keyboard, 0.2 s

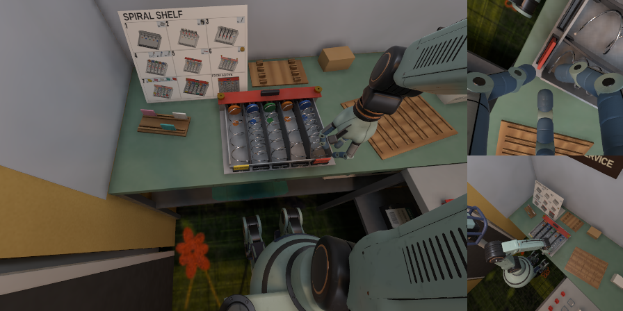R 296 483 251, -1 100 -9, -9 9 99, 24, tips 0 -20 146, 17 10 146, -17 10 147. Base. Camera 602, 0 90 43, 100 0 0

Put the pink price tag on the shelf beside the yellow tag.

B 11 -2 0.0
